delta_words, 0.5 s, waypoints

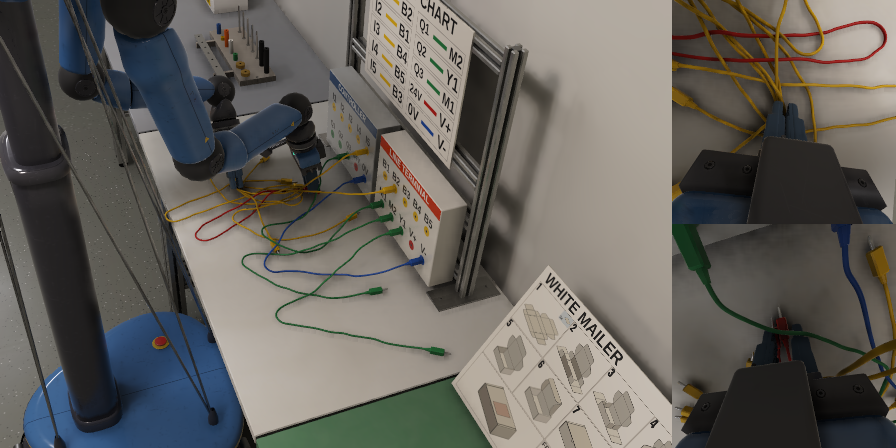R -2 1149 1501, 19 98 7, 33 0 -94, 21. L -183 1158 1504, 21 81 -55, -94 0 -35, 5. Base. Camera 1182, 3 65 76, 100 -5 0

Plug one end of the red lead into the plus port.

R right 10 down 6 near 15 tipaway 0 L right 0 tipaway 0 close 5
